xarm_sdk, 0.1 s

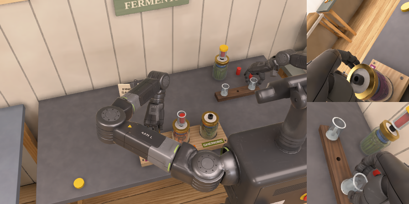R 574 -264 65, 0 0 -100, 71 70 0, 28, tips 15 24 124, 24 67 125, 6 66 125, -10 43 56, -22 42 51. L 366 310 139, -3 -2 -100, 88 -47 -2, 81, tips 15 1 124, 24 -95 125, 7 -95 125, -10 -40 63, -21 -39 57. Base. Camera -351 427 1134, 65 -12 -75, -24 -97 -5
right.set_servo_cartesian([573.7, -264.0, 64.8, 179.7, 0.0, 134.8])
right.set_gripper_position(245)
right.move_thumb(14.9, 24.1, 123.8)
right.move_index(23.9, 67.2, 125.1)
right.move_middle(5.7, 66.2, 124.8)
right.move_ring(-10.5, 43.0, 55.9)
right.move_little(-21.9, 41.7, 51.2)
left.set_servo_cartesian([365.6, 310.2, 139.1, -178.9, 1.7, 61.8])
left.set_gripper_position(720)
left.move_thumb(15.1, 1.3, 124.1)
left.move_index(23.6, -95.0, 125.0)
left.move_middle(6.7, -95.1, 124.9)
left.move_ring(-10.1, -40.3, 62.7)
left.move_little(-21.4, -39.4, 56.6)
base.move(0.0, 0.0, 0.0)

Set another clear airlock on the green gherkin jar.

right.set_servo_cartesian([573.7, -264.3, 64.7, 179.8, 0.0, 134.8])
right.set_gripper_position(113)
right.move_thumb(16.4, 43.9, 118.0)
right.move_index(22.4, 56.4, 122.1)
right.move_middle(5.6, 57.2, 121.6)
right.move_ring(-10.7, 43.3, 55.6)
right.move_little(-21.3, 40.9, 51.4)
left.set_servo_cartesian([364.9, 310.7, 140.2, -179.2, 1.1, 84.8])
left.set_gripper_position(718)
left.move_thumb(15.2, 1.1, 124.1)
left.move_index(23.6, -94.7, 125.0)
left.move_middle(6.7, -94.7, 124.8)
left.move_ring(-10.1, -40.3, 64.7)
left.move_little(-21.4, -39.0, 58.2)
